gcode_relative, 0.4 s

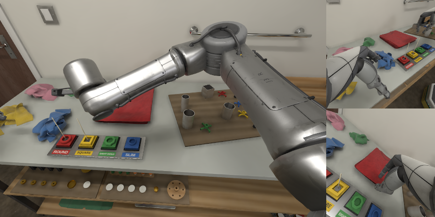R 627 74 160, 7 -1 -100, 98 -18 7, 11, tips 15 31 134, 17 69 136, 7 47 80, -11 43 71. L 640 490 147, -26 -43 -87, -85 53 0, 104, tips 9 10 133, 25 -112 135, 7 -113 135, -11 -113 131. Base. Head -15 40. Camera 138 -19 536, 74 -20 -64, -26 -97 0

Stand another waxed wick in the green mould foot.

T1 G91 G1 X16.9 Y-97.5 Z1.4 A0.2 B0.3 C-1.4 S11.0
T2 G91 G1 X-0.2 Y0.3 Z-0.1
